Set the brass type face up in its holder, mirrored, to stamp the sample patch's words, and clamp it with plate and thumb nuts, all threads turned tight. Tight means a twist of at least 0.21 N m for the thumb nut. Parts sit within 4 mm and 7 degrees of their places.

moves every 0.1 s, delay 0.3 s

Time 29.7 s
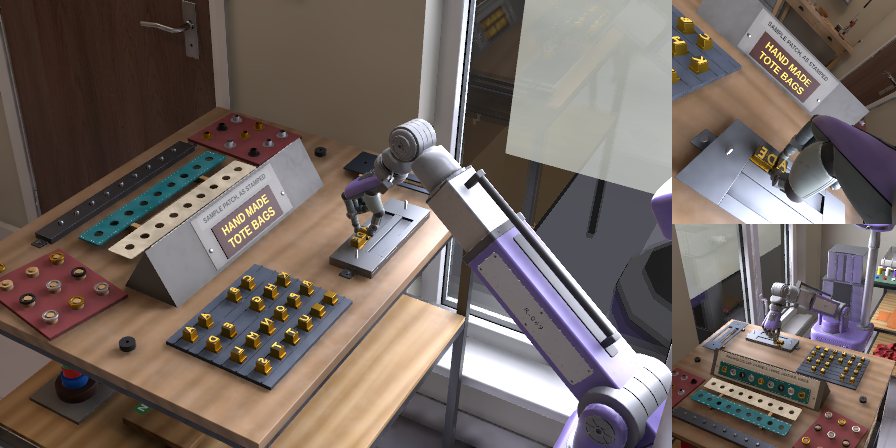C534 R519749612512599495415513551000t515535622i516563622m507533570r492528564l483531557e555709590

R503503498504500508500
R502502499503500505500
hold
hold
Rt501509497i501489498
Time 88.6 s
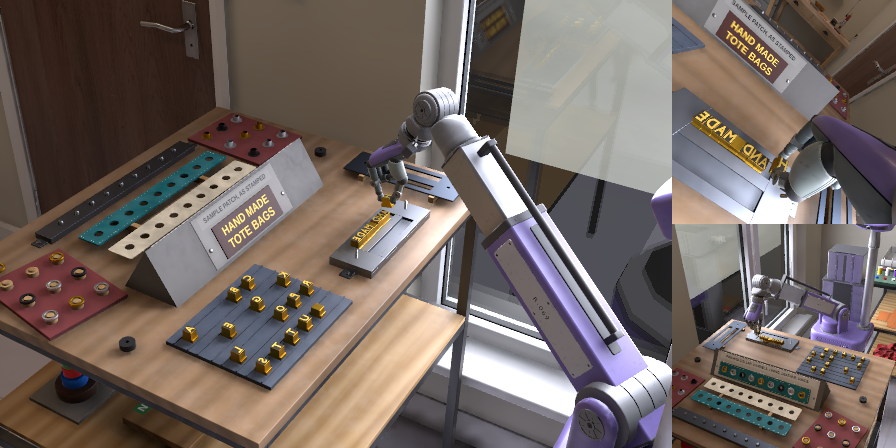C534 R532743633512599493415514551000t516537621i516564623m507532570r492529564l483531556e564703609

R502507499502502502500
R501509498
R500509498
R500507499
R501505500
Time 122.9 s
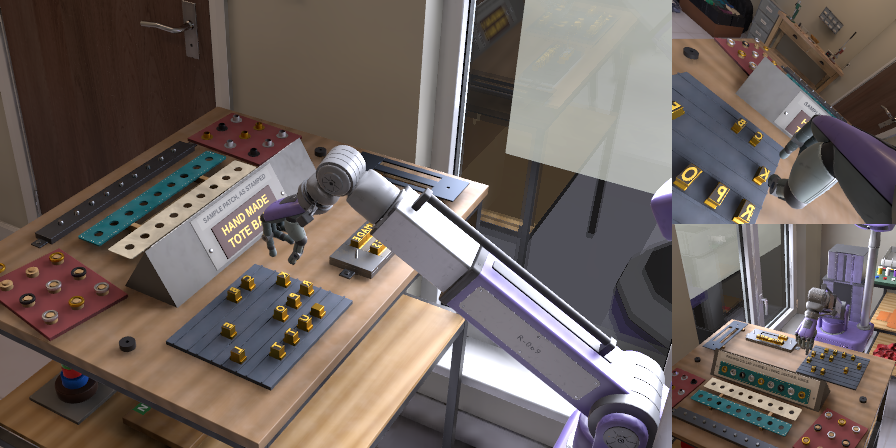C534 R477740575500600501414500552010t515527622i516568623m506536586r491532578l482532570e520703555

R482512489500500501500
R493511495
R500507499
R501502500
hold
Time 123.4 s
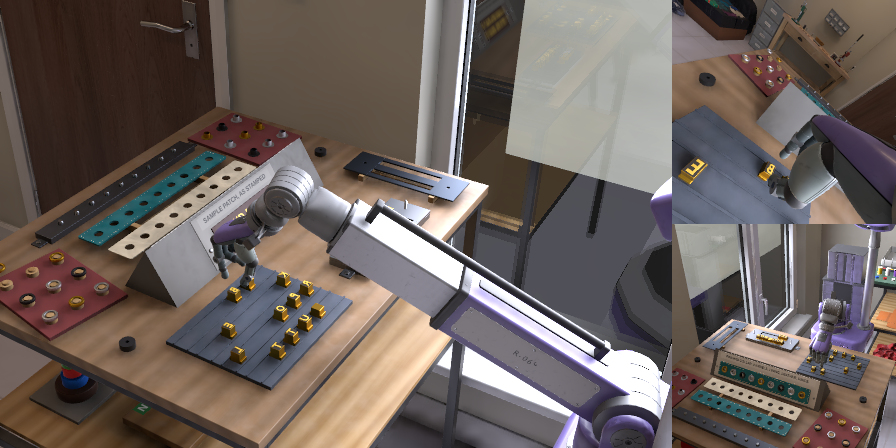C534 R460745565501600500414500551010t515527622i516568623m506536587r491532578l482532570e507706549

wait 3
R502498501
hold
hold
R501499501
hold
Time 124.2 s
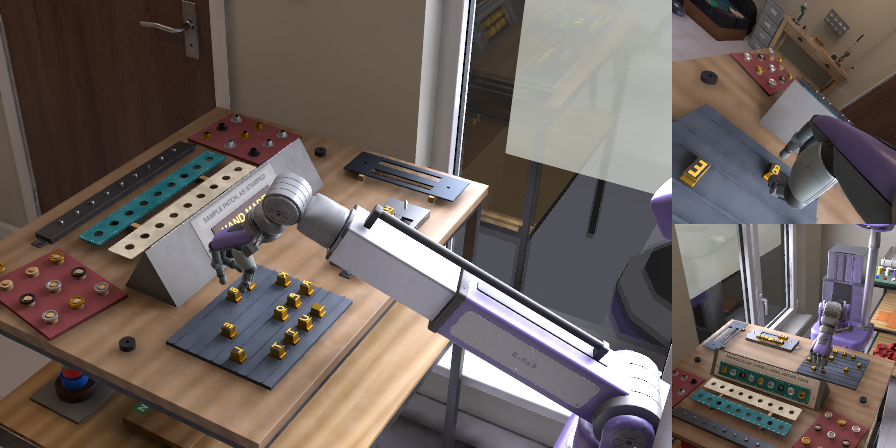C534 R460746565500600500414500551010t515527622i516568623m506536587r491532578l482532570e508707549

R501500501
R501504500
R502508500t500501500i499503500
R502511500t500505500i499499500
R501510501i500499500
R501506501t500504500
Rt500504500i500498500
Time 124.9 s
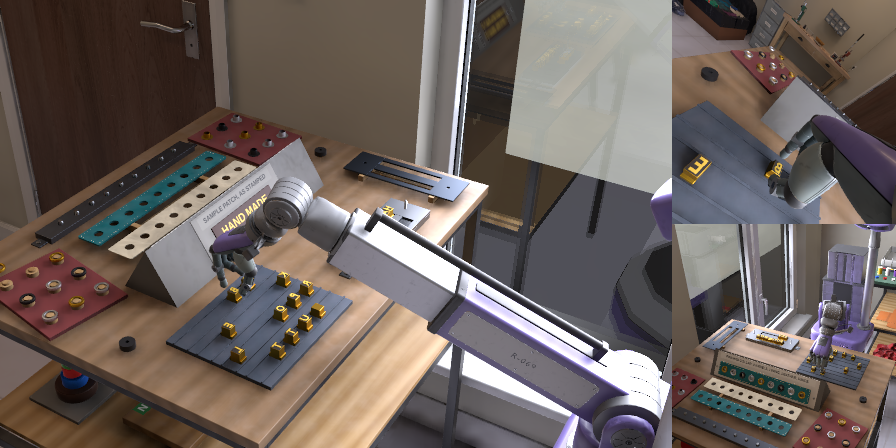C534 R460749565500600500414500551009t515528622i515569623m506536587r491532578l482532570e508710549

Rt500504500
Rt500504500
Rt500504500i501498500
Rt500499500
Ri500497500
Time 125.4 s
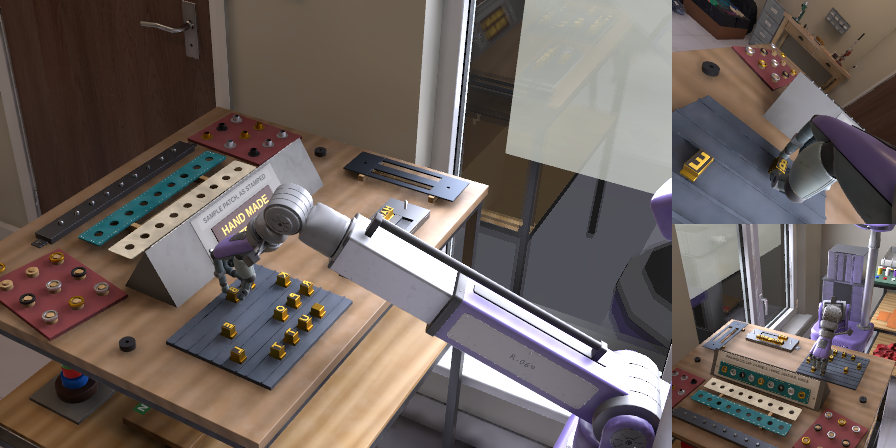C534 R460751565500600500414500551001t515535622i515567623m506536587r491532578l482532570e508712549

Rt500504499i500498500
Rt501510497i501493499m500499497r500499497l501500499
Rt501514495i501489498m500498496r500499496l501499496
Rt501513495i501488497m500498496r500499496
Rt501514495i502487497m500498496r500499496l501499496
Ri502486497m500498496r500499496l502500496
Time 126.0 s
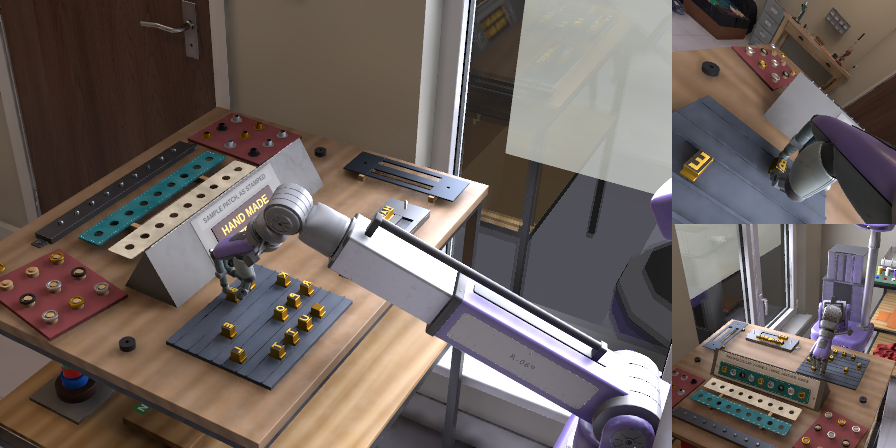C534 R460751565500600500414500551000t515536622i516565623m506535585r491531577l482532569e508712549

Rm500499496r500499496l501500496
Rm500499496r500499496l501500496
R501498500t502515495i502488497m500499496r500499496l500499496
R501493500m500499496r500499496l500500497
R502485501i502487497m500499496r500499496l500500498
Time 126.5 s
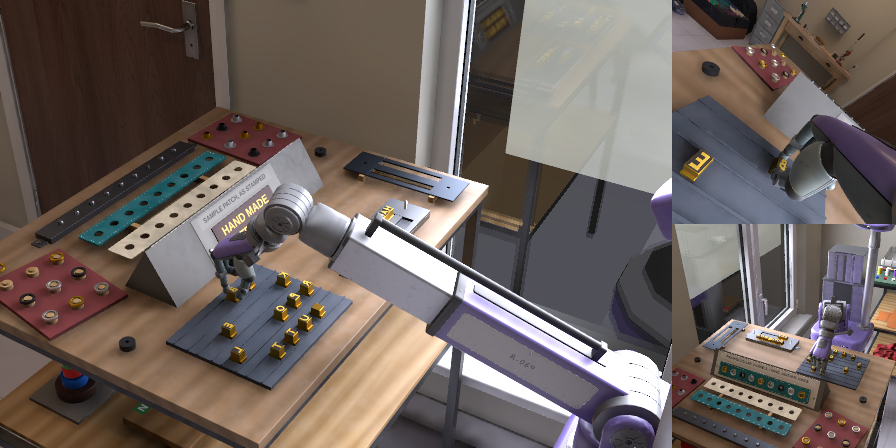C534 R460751565500600500414500551000t515536622i516563622m507533578r492530571l484531561e508712549

R507477505t501513495m500500496r500500496l500501498
R514473509
R523476515i502485497m500500497r500500497
R531483521499501499500
R539491526498500498500
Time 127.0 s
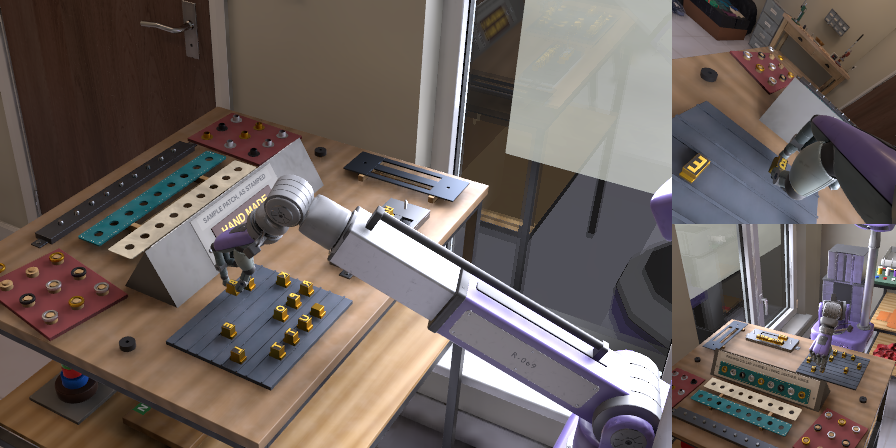C534 R463743567500600500414500551000t515537622i516565623m507532573r492529566l483531557e510704550

R544496530498500497500
R547499532499500497500t502515494i502488497m500501499r500500498
R548499532499500496500
R548499532499500496500
R548499532498500496500
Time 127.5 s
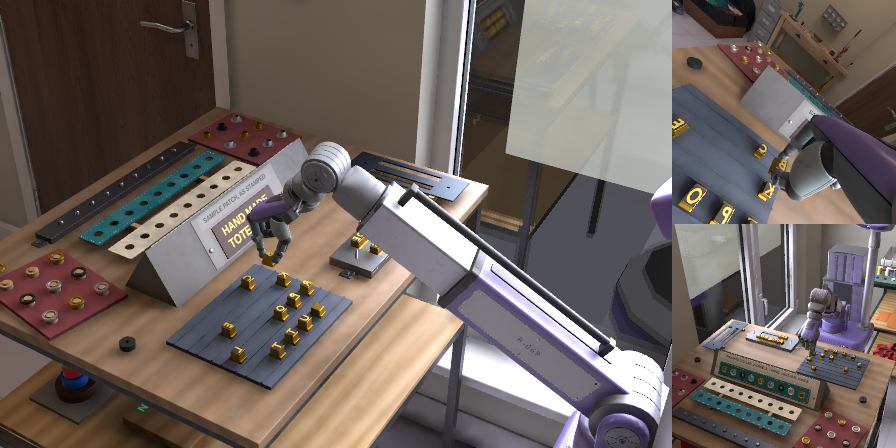C534 R484738580503600497414504552000t515536622i516563622m507532570r492529564l483531556e527701562

R547499531498500497500
R548499532499500496500
R548500532499500496500
R547500532499500497500
R543503529499500498500
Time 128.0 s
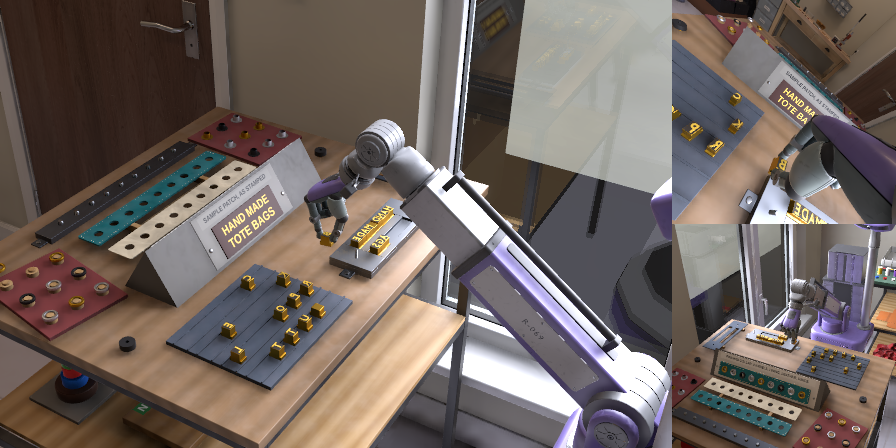C534 R509738596509599494415511551000t515536622i516563622m507533570r492529564l483531556e547700577

R538507525
R525511517
R512511508
R504507503
hold
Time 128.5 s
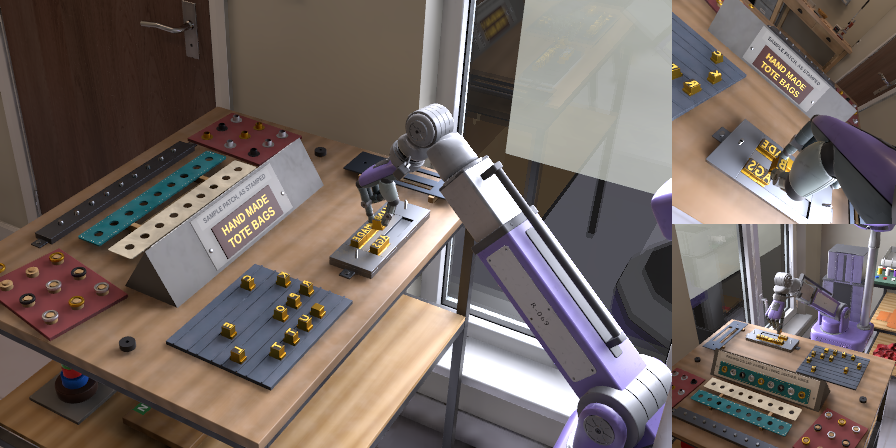C534 R530740609511599493415513551000t515536622i516563622m507533570r492529564l483531556e564703588

hold
hold
hold
Rt503515494i501488497
R500500499
hold
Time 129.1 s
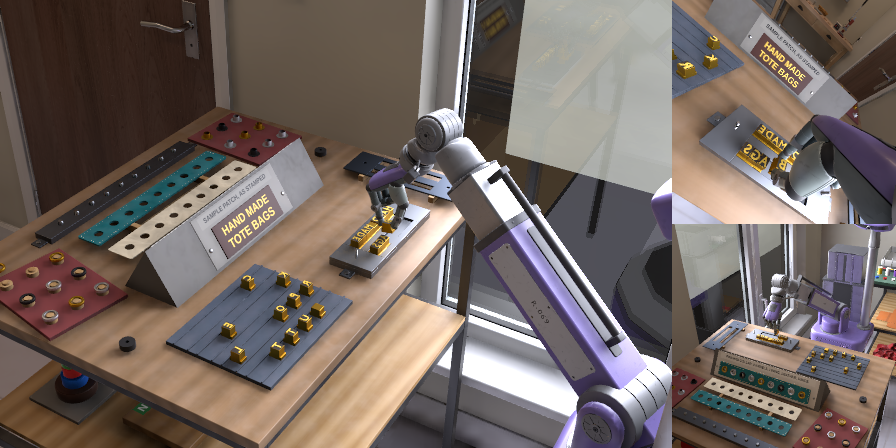C534 R531743611512599493415514551000t515536622i516563622m507533570r492529564l483531556e565704589

hold
hold
R501503500
R501506501501500501500
R501508501
R501509500
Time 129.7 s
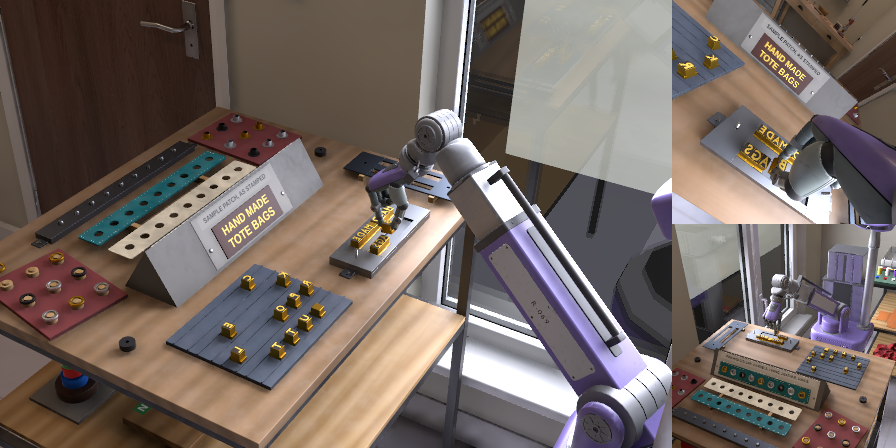C534 R531744610512599493415514551000t516536622i516563622m507533570r492529564l483531556e565705588

R500508500
R500505500
R499502500
R499501500501500501500
R500501499502500504500
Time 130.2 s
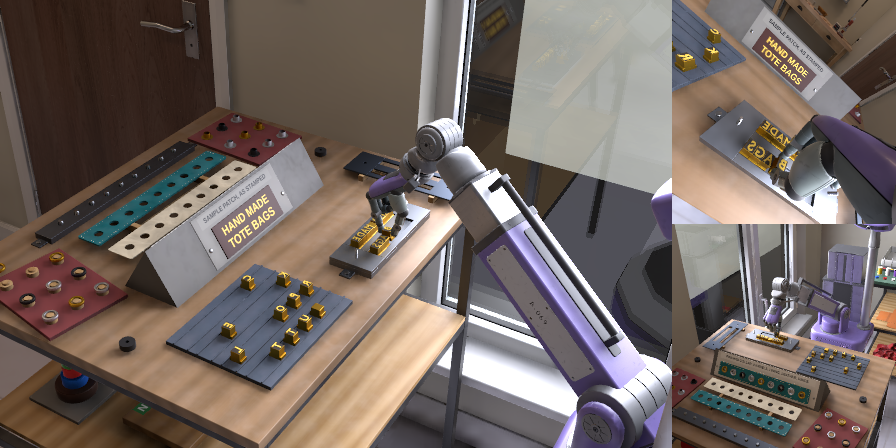C534 R531748611511599494415513551000t516536622i516563622m507533570r492529564l483531556e565709588

R502502498504500506500
R503503498505500508500
R503503498504500508500
R502502499502500505500
hold
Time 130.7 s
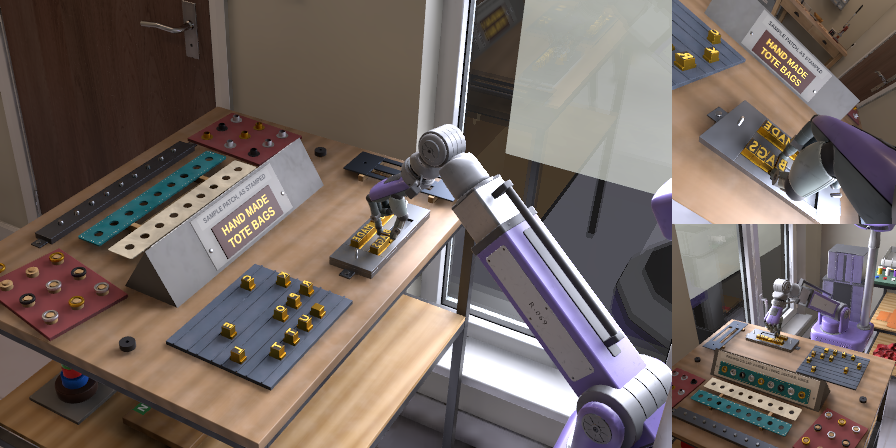C534 R531750610503600499414504551000t516535622i516563622m507533570r492529564l483531556e569713584

hold
Rt501512496i501491498
Rt500504499i500497500r500500499
Rt500499500i500501500r499500500
R500499500r499500500
R500494499t500499500r500500499
R500488498t500499500i500501500r501500500
R497482494t500497499i499503500m500500501l500500501
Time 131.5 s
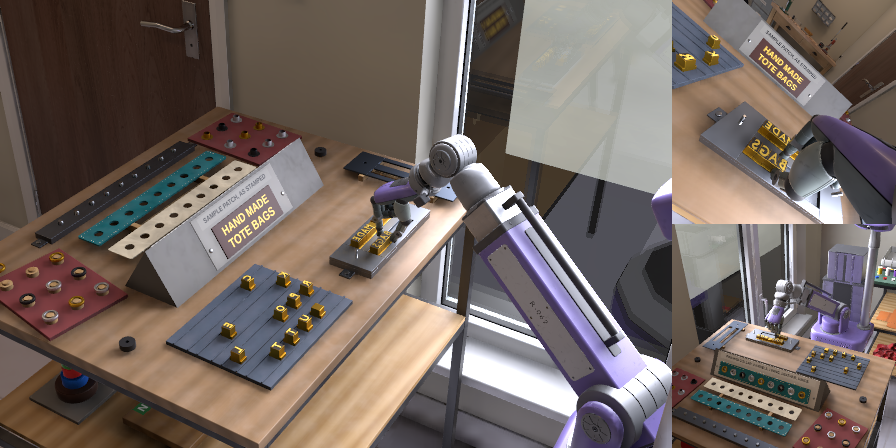C534 R531750610499600501414499551000t515535622i515565623m507533570r492529564l483531556e571714583

R493479488t500492500i499505501m500500503r500500503l500499504
R488482479t500493500i500503500m500501510r499501506l500499507
R483487471t500496500i500501500m500501506l500500505
R479493463m500502510r499503506l500501508
R476497458m499502508r499502505
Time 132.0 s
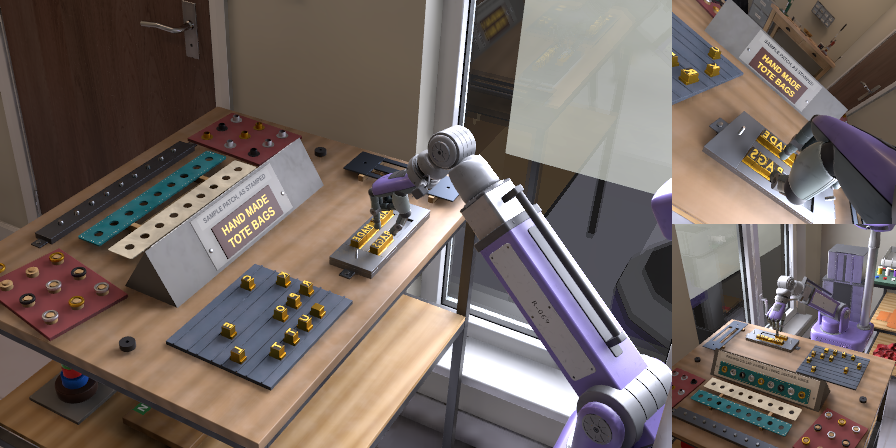C534 R529742606499600501414499552006t515529622i515568623m507533572r493529566l483531559e568707579

R474499455m499502507r500501503l500501505
R473499454499500500500r500500502
R473500454r500500502l500501502
R474500454m500501501r500500502l500501502
R474501455499499500500l500501502
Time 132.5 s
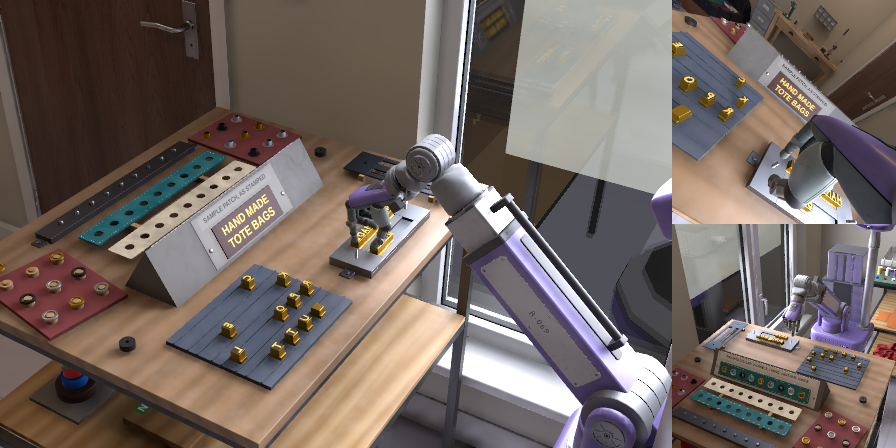C534 R516739585500600501414499552010t515527622i515569623m506535586r491531575l482531567e557705561

R475502457
R479506464
R485510473l500500501
R491513484
R497512493499500500500
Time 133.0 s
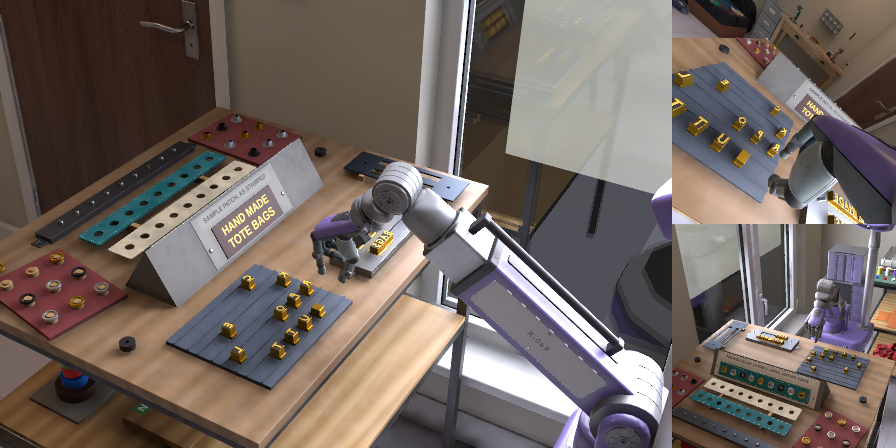C534 R501740561500600501414500551010t515527622i515569623m506536587r492531578l482532569e545706543

R500507499
hold
hold
hold
hold
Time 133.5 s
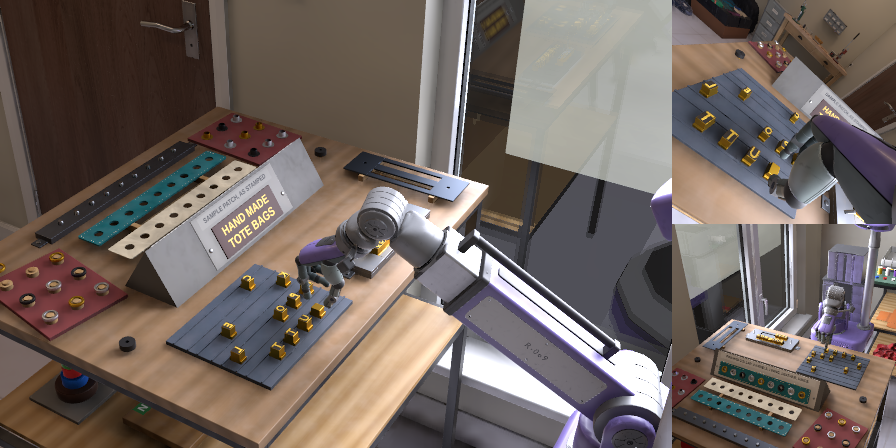C534 R498746555500600500414500551010t515527622i515569623m506536587r492531578l482532570e543710539

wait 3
R501505501
R501510501t500501500i500499500
R501511501t500505500i500496500
R501510501i500495499
R501506501t500504500i501495499
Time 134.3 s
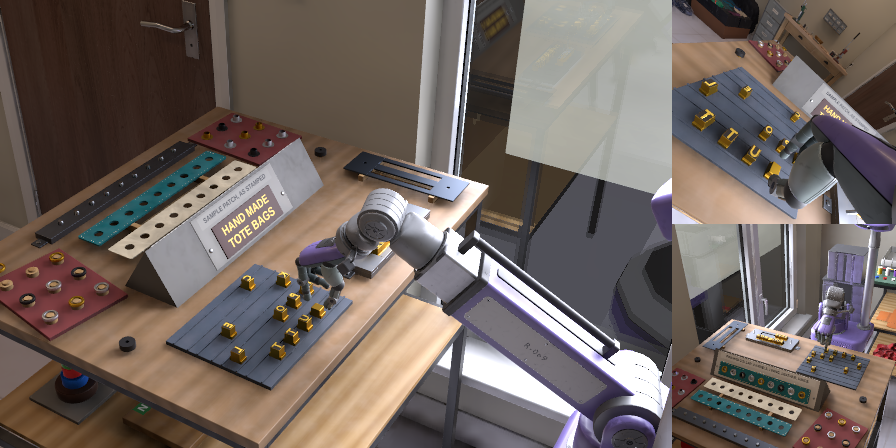C534 R498748555500600500414500551010t515527622i515569623m506536587r492531578l482532570e544712539

Rt500504500i500498500
Rt500504500i500501500
Rt500499500i500503501
Rt500503499i500499500m500499499r500500499
Rt501511496i501491498m501498496r500499496l501499497
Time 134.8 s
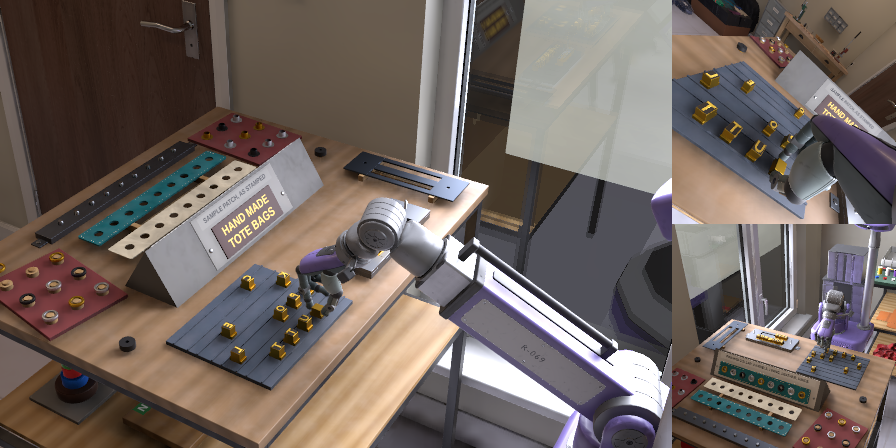C534 R498751555500600500414500551002t515533622i515565623m506537587r492531578l482532570e544715540

Rt502515495i502486497l502499496
Rm500498496r500499496
Rt501512496m500498496r500499496l502500496
R501493501m500498496r500499496l501500496
R502486502m500499496r500499496l501499496
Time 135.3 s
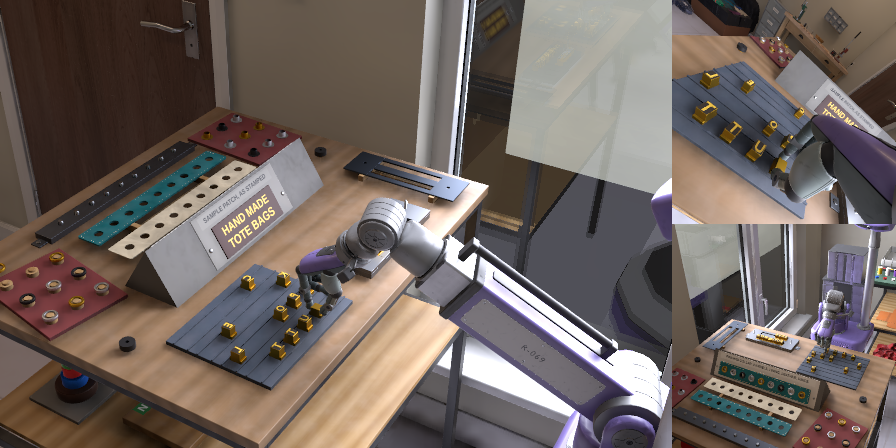C534 R498751555500600500414500551000t516536621i516564622m507534583r492530574l483531566e544715540

R504478506m500499496r500499496l501499496
R508474512m500499496r500499496l501500496
R512477521m500499496r500499496
R517484529499500499500m500499496r500499496l500500498
R521491537498500497500
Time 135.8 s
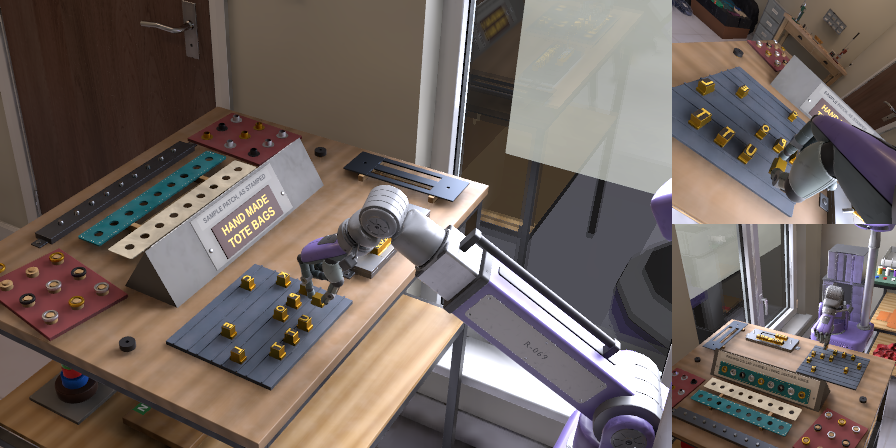C534 R499743557500600500414500551000t515536621i516564622m507532577r492529569l484530560e545708542

R525496544498500496500m500500497r500500497l500500499
R527498547498500496500
R528499549499500496500
R528499550499501496500m500501498r500501498
R528500550498501496500
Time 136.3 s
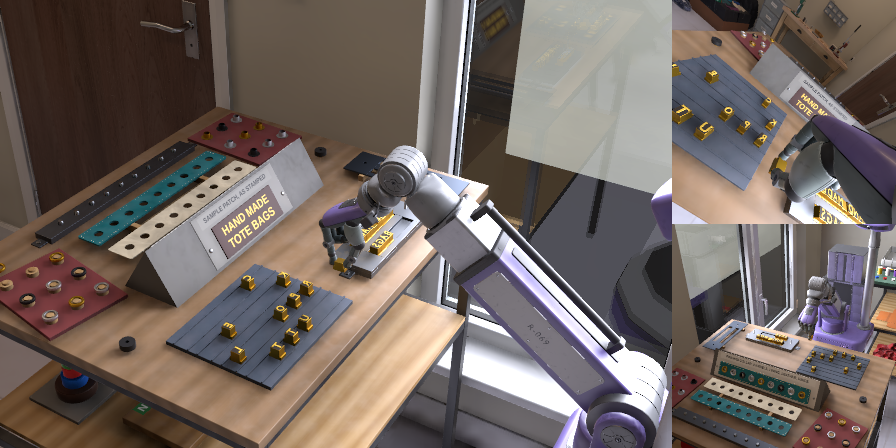C534 R513738580505600496414507551000t515536621i516564622m507532572r492528565l483531557e552703559

R528500549498500496500
R528501548499500497500
R525504543500500498500
R522507537
R514510524
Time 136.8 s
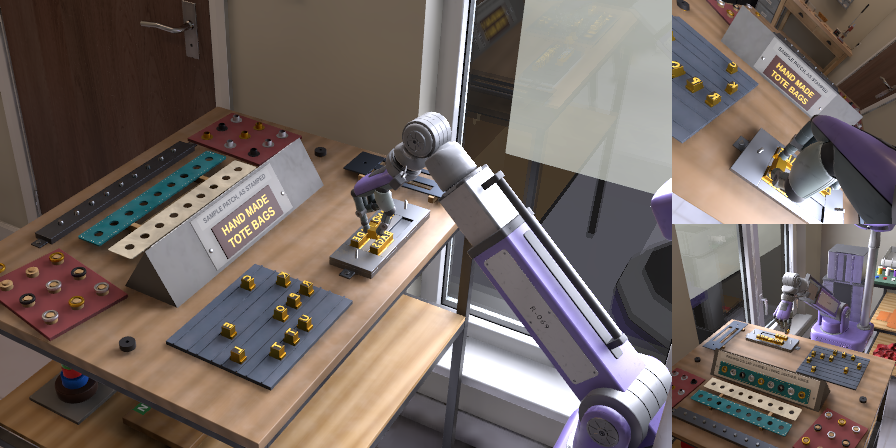C534 R526739603511599493415513551000t515536621i516564622m507533570r492529564l483531556e561701583

R507511511
R502507503
hold
hold
hold
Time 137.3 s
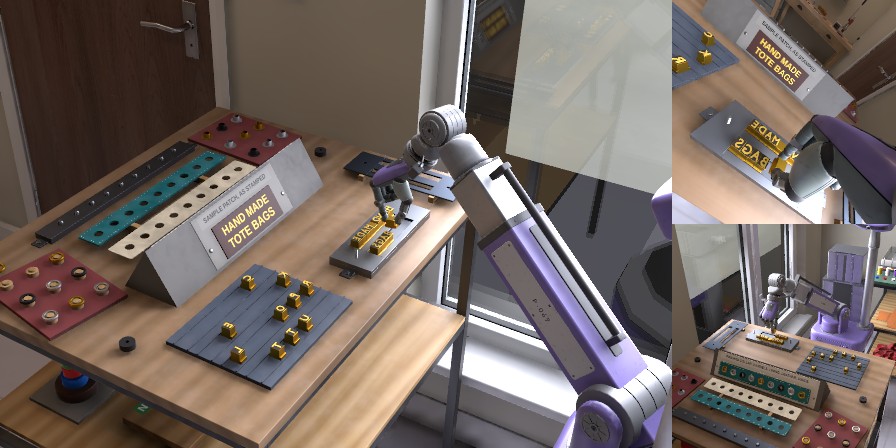C534 R533744614512599493415514551000t515536621i516564622m507533570r492529564l483531556e566705592

hold
hold
R500499499
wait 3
R502503500501501501500
R503507500
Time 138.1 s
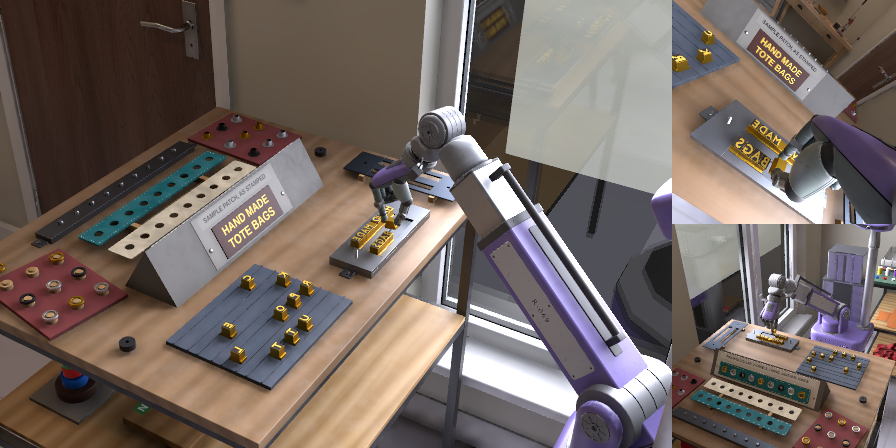C534 R533744614512599493415514551000t515536621i516564622m507533570r492529564l483531556e566705591

R502509500501501501500
R501509500
R500507499
R500505499
R499503500
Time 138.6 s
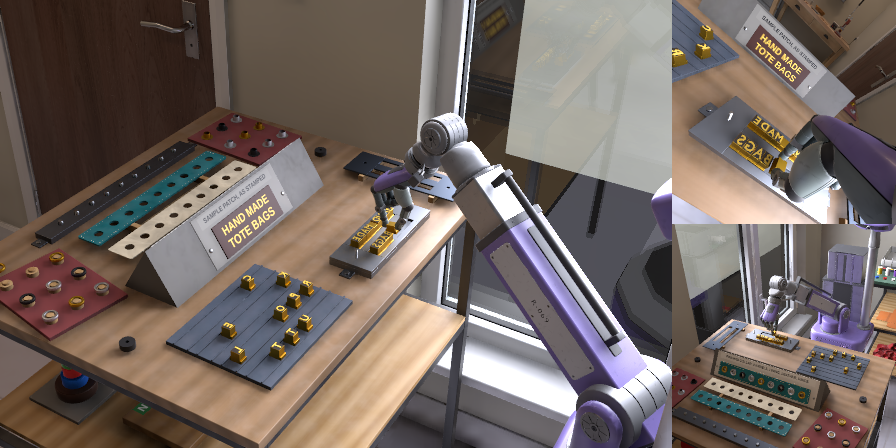C534 R533748614511599494416512552000t515536621i516564622m507533570r492529564l483531556e567708590

R499502500
R500501500502500503500
R501502499504500507500
R503503498505500509500
R503503497504500508500
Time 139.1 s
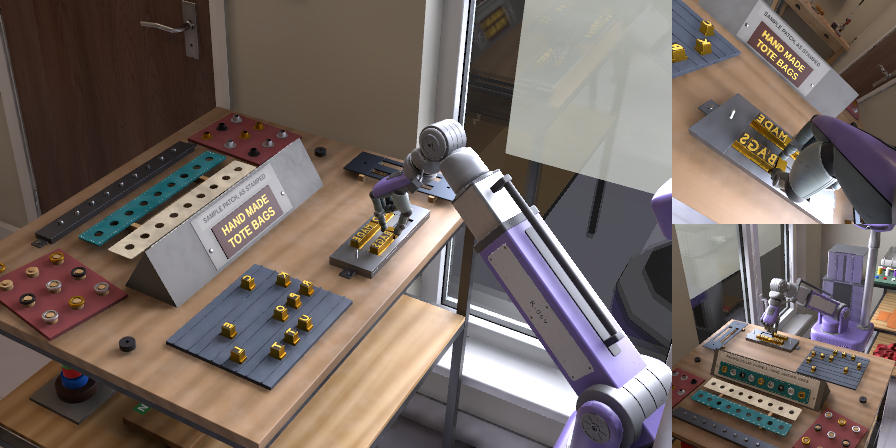C534 R533749614508600496415509552000t515536621i516564622m507533570r492529564l483531556e568710589

R502502498502500505500
hold
R501501500t503511496
hold
Rt503508497i501490498
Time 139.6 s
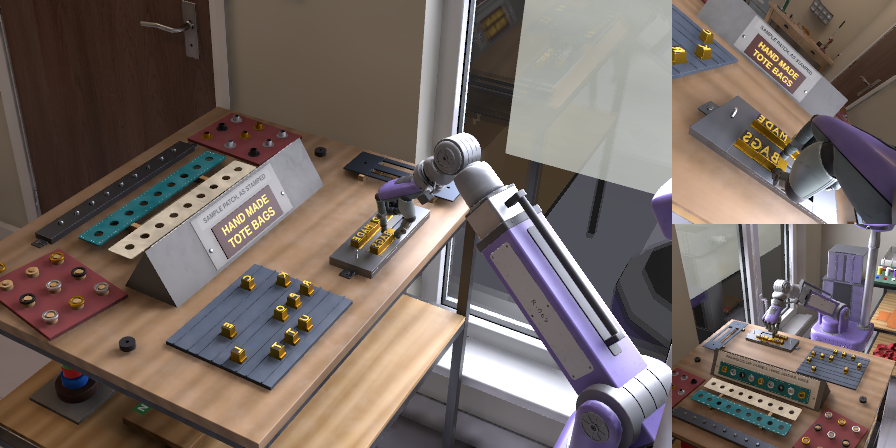C534 R533750613498600501415498552000t514536621i516564623m507533570r492529564l483531556e573715585

Rt500503499i500497499
Rt500499500i500499500r500500499
Ri501500500r500500499
R500500500t500498500i501500500r499500500
R500495500r499500500
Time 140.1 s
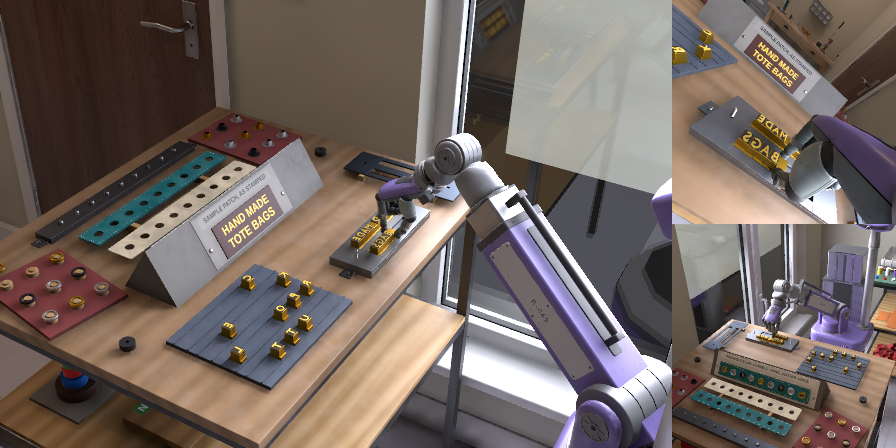C534 R533750613498600501415498552000t515536621i515566623m507533570r493529564l483531556e573715585

R499488499t500496501i500502500r500500499
R494480494t500496500i499503500r501500500
R488476488t500494501m500500505r500500503l500499504
R480481479t500495501i499501500m500501505r499499506l500500508
R473487472i500499500m500502511r499502509l500500506
R467494466t501498500i500499500m500501506r499501506l499502509
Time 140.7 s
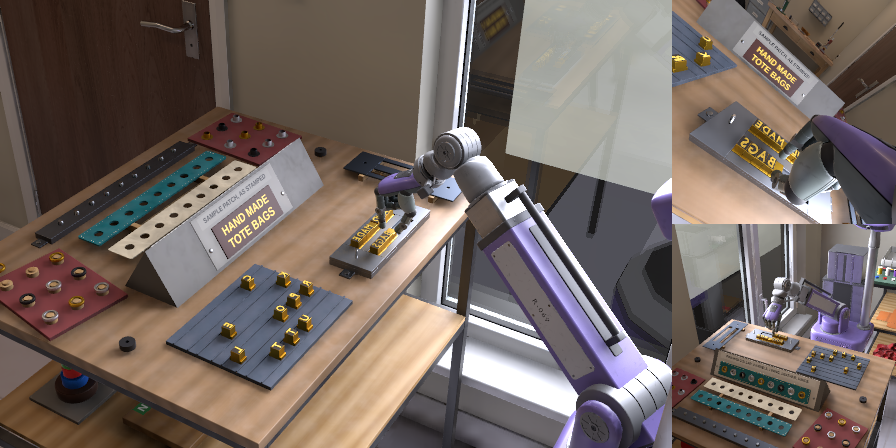C534 R531744611498600501415498552004t514532621i516569623m507533570r493529565l483531557e571708584

R464498463m500501504
R463499462500499500500m499502507r500501503
R463499462t500499500
R463500462499500500500r500501502l501501502
R463500462
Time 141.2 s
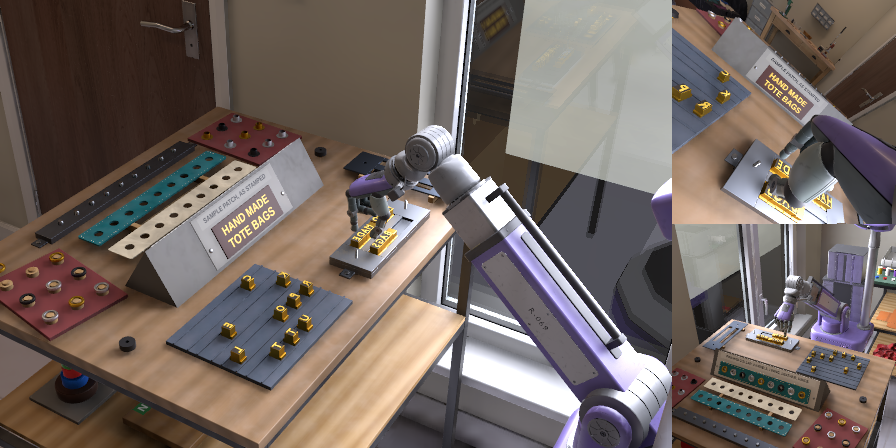C534 R515740595499600501415498552009t515527622i515568623m507534580r491530575l482531568e556705570

R463499462499499500500r500501501l500501502
R463499463
R464499463l500500501
R464499463
R463499462499500500500
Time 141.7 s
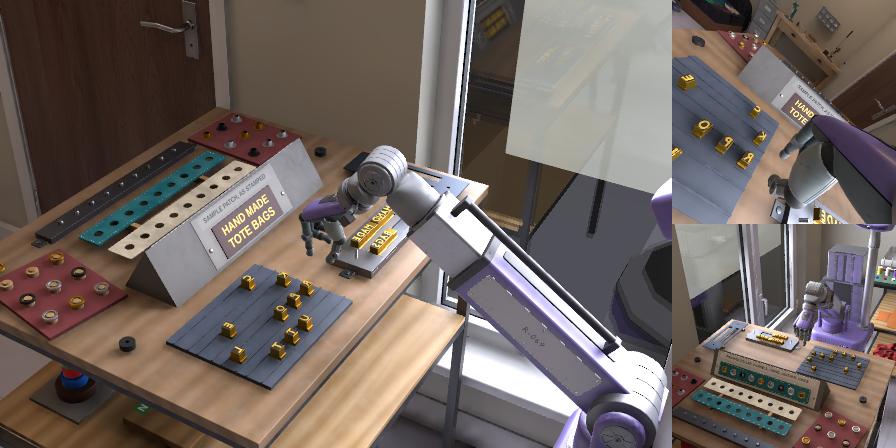C534 R494739575500600501414500552010t515527622i515568623m506536586r492531578l482532570e537704554

R463500463
R464500463
R465501464
R468505467
R474510473
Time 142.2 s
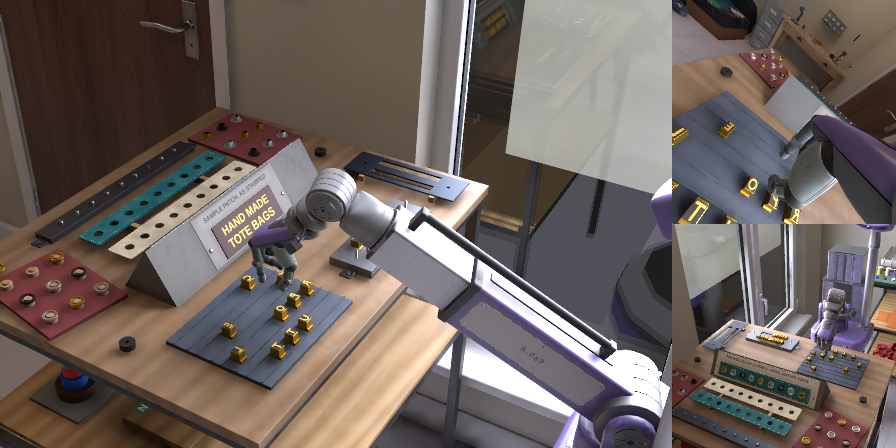C534 R472740552501600500415500552010t515527622i515568623m506536586r492532578l482532570e519703538

R485512483
R494512493
R499507499
R501502501
hold
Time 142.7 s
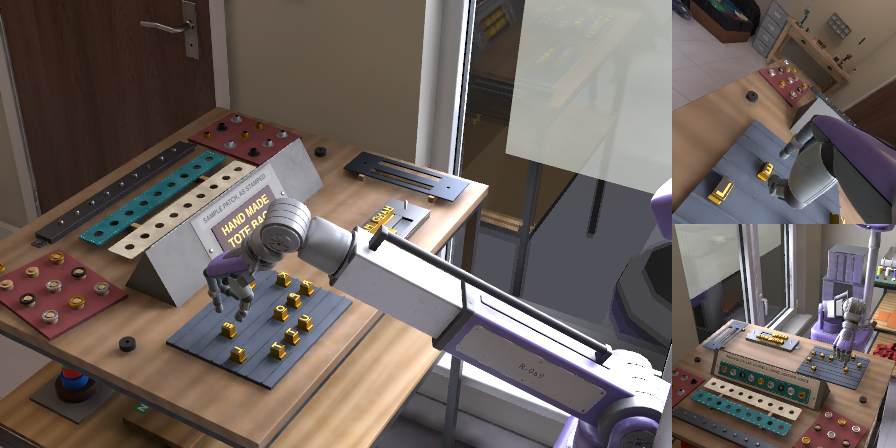C534 R460744541501600500414500552010t515527622i515568623m506536586r492532578l482532570e508707528

hold
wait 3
R501498501
hold
hold
hold
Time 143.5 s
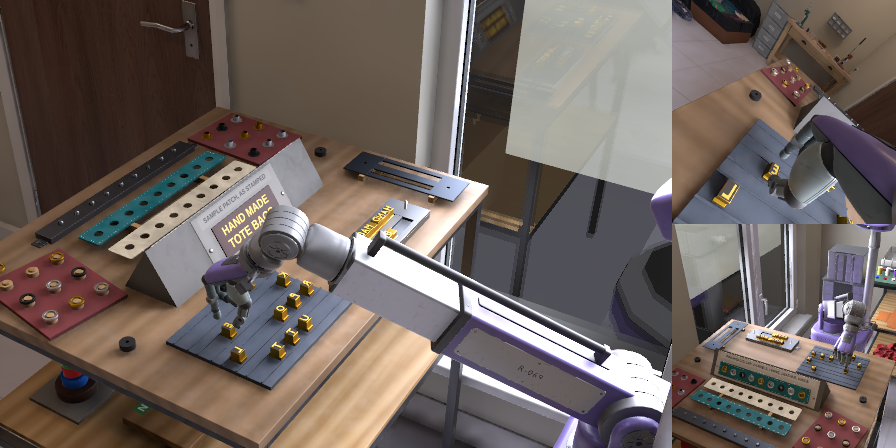C534 R460746541500600500414500552010t515527622i515568623m506536586r492532578l482532570e508707528

R502504500
R502510500t500502500i500497500
R502512500t500505500i500494499
R501510500i501494499
R501505500t500504500i500497500
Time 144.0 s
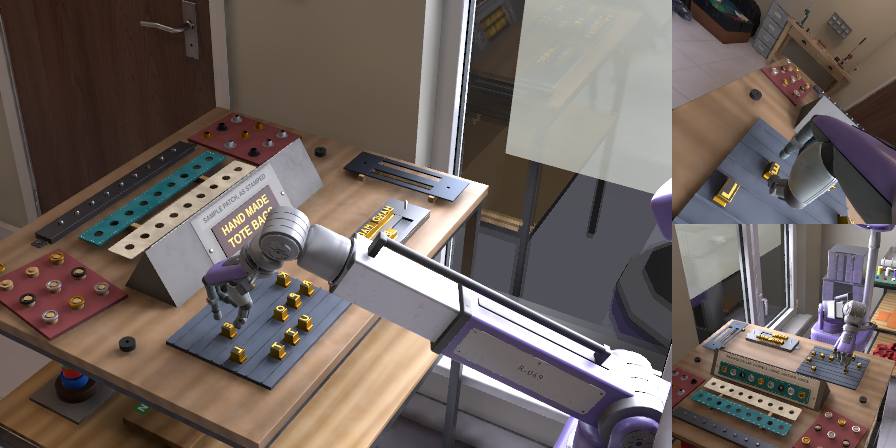C534 R460748541500600500414500552010t515527622i515568623m506536586r492532578l482532570e508709528

Rt500504500i500501500
Rt500504500i499506501
R501500501t500502499i500501500
Rt501506498i501493499m501499497r500499497l501500498
Rt501512496i502485497m501498496r500499496l502499496
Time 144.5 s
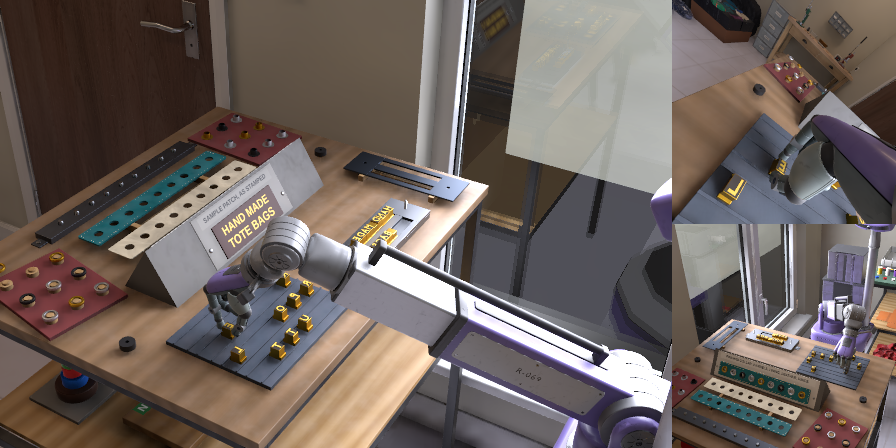C534 R460751540500600500414500552002t515533622i515565623m506536586r492532578l482532570e509712528

Rt501513496i502486497m500498496r500499496
Rt501514495m500498496r500499496l502499496
R501498500i502487497m500498496r500499496l501499496
R501492501m500499496r500499496l501499496
R502485502m500499496r500499496l501499496
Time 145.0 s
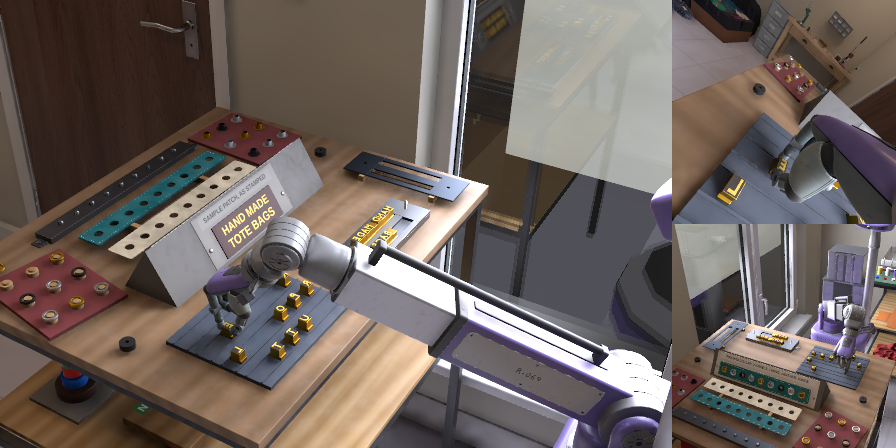C534 R460751541500600500414500552000t515535621i516563622m506534582r492530574l483531566e509712528

R507477506m500499496r500499496l501500496
R512472512m500499496r500499496
R520476521m500499496r500499496
R528484529m500500497r500500496l500501498
R534492536499500499500
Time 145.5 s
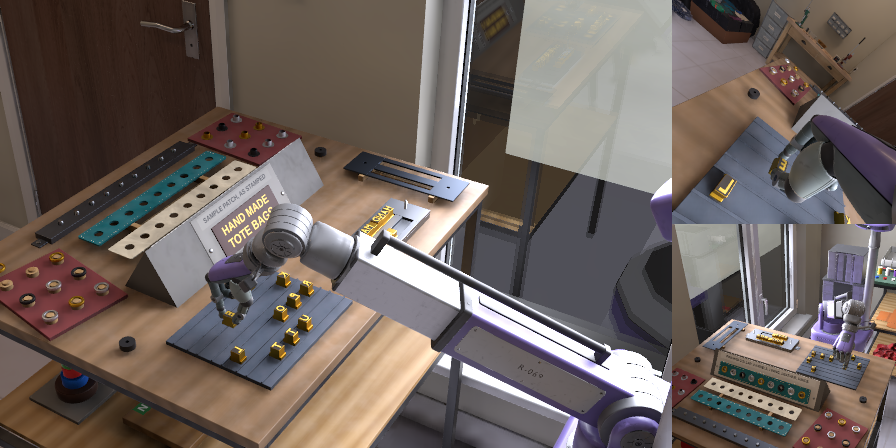C534 R463742543500600500414500552000t515535621i516563622m507532575r492529568l484530559e510705530

R537497540498500497500m500500498r500500497
R538499541m500501497r500500497
R539499540499500497500
R539499541499500497500
R538499541499500497500
